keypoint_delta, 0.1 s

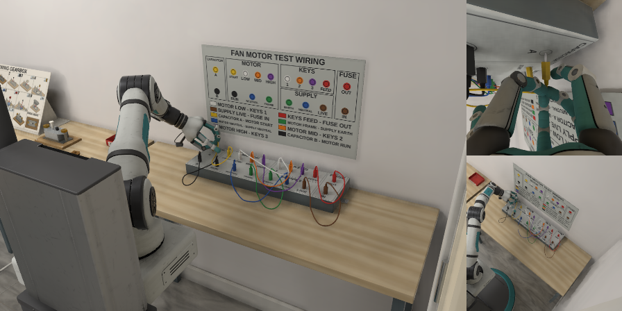R -92 718 1490, 81 59 5, 50 -73 47, 0, tips 0 -5 133, 29 -10 147, 6 4 134, -5 5 134, -111 -36 129. Base. Camera 814, -2 46 89, 100 5 0

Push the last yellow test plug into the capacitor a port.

R500500500496505497503495503t500517483i500500500m487486483r512486484l500500500 B500500500
